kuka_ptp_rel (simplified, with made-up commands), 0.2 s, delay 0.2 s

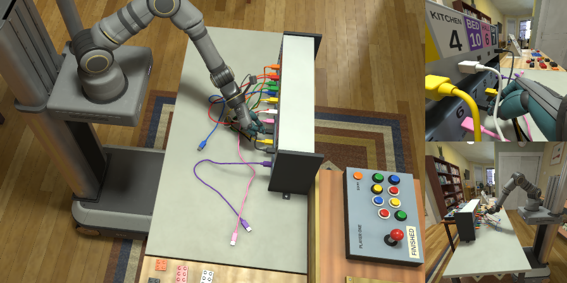R joints -29 53 -23 106 81 -33 39, 567 -56 90, 75 -2 -66, -2 -100 1, 0, tips 10 32 105, 13 46 106, 6 37 58. Torso joints 583. Base. Camera 491 -824 1262, -6 51 -86, 99 12 0

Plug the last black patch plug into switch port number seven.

PTP_REL {A1 0.13, A2 0.24, A3 0.15, A4 -0.57, A5 0.53, A6 -0.02, A7 -0.63}
SET_middle({middle_x 0.0, middle_y 0.1, middle_z -1.2})
SET_base({forward -0.3, left -0.1, turn_left -0.02})
